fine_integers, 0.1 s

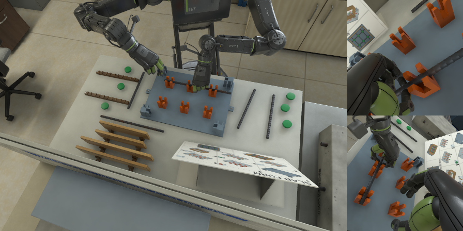R 403 -253 193, 0 0 -100, 50 87 0, 49, tips 15 15 124, 23 79 125, 7 78 125, -10 40 66, -21 39 59. L 421 -61 34, 0 0 -100, -94 35 0, 0, tips 18 -36 106, 19 -56 108, 6 -45 63, -10 -43 56, -22 -42 51. Base. Camera 995 -144 916, -45 -5 -89, 8 99 -9
40332,-25308,19255,-8072,-30323,3,4896,1495,1458,12445,2348,7878,12543,689,7829,12493,-992,4025,6560,-2149,3881,5939,42108,-6125,3391,17860,-25791,-14,23,1796,-3552,10569,1860,-5615,10779,643,-4536,6251,-1026,-4272,5618,-2187,-4184,5121,0,0,0

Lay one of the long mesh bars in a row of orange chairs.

40330,-25317,19254,-8072,-30324,7,4883,1491,1417,12446,2348,7931,12521,685,7834,12489,-1002,3989,6497,-2134,3905,5919,42055,-6178,2299,17857,-25797,6,42,2042,-5415,9524,2267,-3670,9297,645,-4456,6305,-1062,-4228,5569,-2117,-4096,5196,6,4,0
